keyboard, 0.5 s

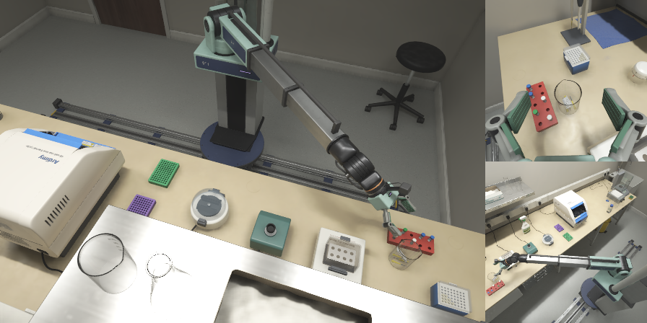R 507 901 469, 66 50 -56, -65 0 -76, 96. Base. Camera 1101, 1 79 62, 100 -1 0

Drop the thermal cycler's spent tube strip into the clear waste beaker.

esc
